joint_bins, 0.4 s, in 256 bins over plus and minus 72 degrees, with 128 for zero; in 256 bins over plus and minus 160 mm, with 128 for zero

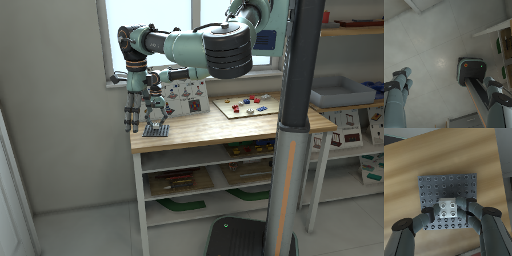R joints 24 -4 56 5 -80 -12, 531 -167 43, -1 15 -99, 98 22 2, 25, tips 0 -21 145, 12 21 147, -12 21 146. L joints -8 79 126 77 -90 125, 367 395 336, 0 0 -100, 0 -100 0, 126, tips 0 75 145, 12 -74 147, -12 -74 147. Torso joints 853. Base. Camera 14 1215 717, 21 -88 -43, -97 -23 -1

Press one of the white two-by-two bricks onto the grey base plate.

128 128 129 128 128 129 21 128 128 128 128 128 128 128 128 128 128 129 128 128 129 129 255 128 128 128 128 128 128 128 128 128 128 128 128 128
